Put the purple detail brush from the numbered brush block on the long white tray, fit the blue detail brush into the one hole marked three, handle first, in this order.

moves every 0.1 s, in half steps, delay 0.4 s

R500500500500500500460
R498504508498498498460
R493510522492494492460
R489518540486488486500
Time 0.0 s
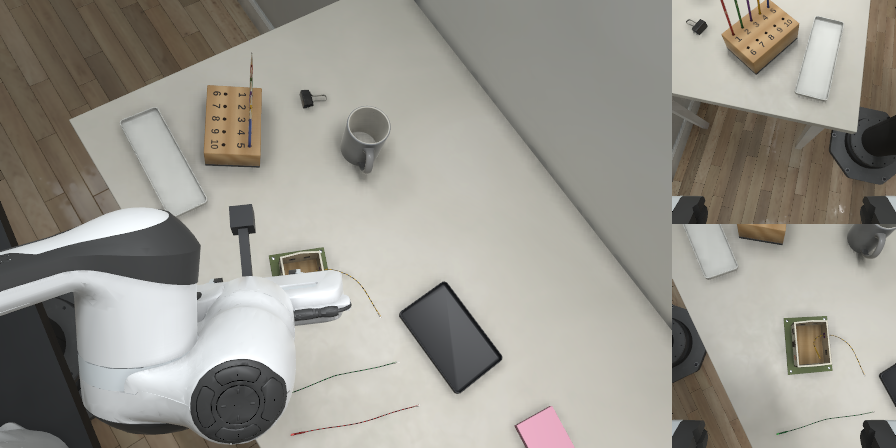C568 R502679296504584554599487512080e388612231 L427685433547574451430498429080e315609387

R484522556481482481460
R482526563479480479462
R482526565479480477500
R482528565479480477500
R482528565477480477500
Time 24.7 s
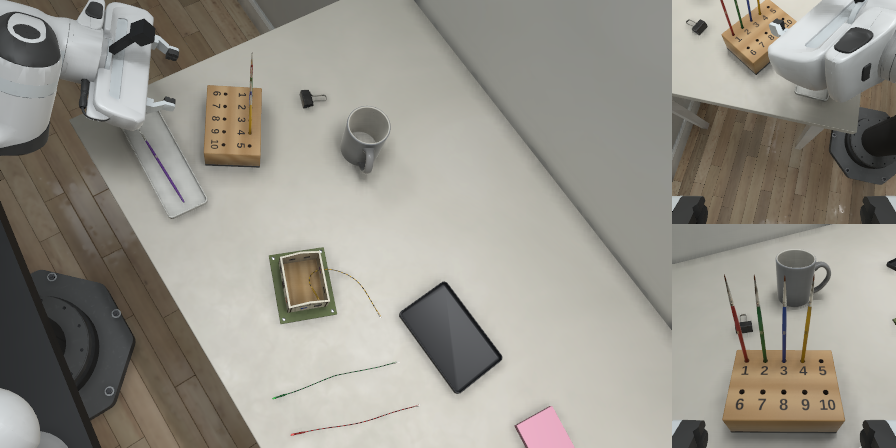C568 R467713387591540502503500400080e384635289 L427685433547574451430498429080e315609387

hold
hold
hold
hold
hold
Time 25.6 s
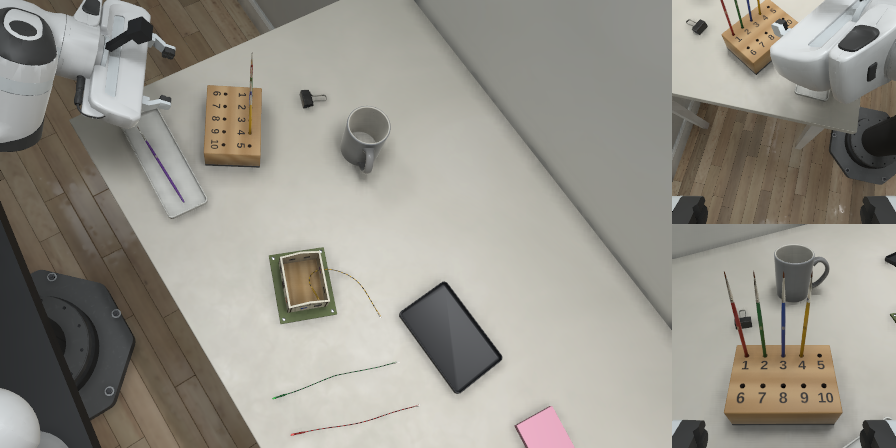C568 R465713387591542502502500400080e384634288 L427685433547574451430498429080e315609387

done
